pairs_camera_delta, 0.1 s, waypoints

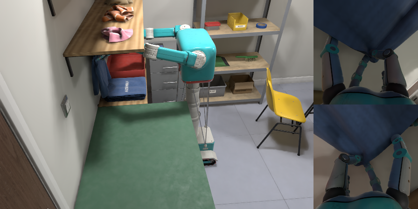R -450 -468 1824, -90 44 0, -34 -70 -63, 1, tips 0 -16 121, 75 0 122, 0 -2 123, -75 0 122. L -436 -344 1663, -89 45 0, 34 69 64, 1, tips 0 19 121, 75 0 122, 0 5 121, -75 0 122. Base. Camera 1112, -4 -79 -61

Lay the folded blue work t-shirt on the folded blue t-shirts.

R: position x=-6 y=+7 z=+7 grip=-1 thumb thumb_x=+0 thumb_y=+20 thumb_z=-12 index index_x=+0 index_y=+0 index_z=+0 middle middle_x=+0 middle_y=-31 middle_z=-31 ring ring_x=-1 ring_y=+0 ring_z=+0 | L: position x=-6 y=+6 z=+7 rotation rx=-0.1 ry=-0.6 rz=+0.1 grip=-1 thumb thumb_x=+0 thumb_y=-20 thumb_z=-12 index index_x=+1 index_y=+0 index_z=-1 middle middle_x=+0 middle_y=+26 middle_z=-26 | base forward=+0 left=+0 turn_left=+0.0
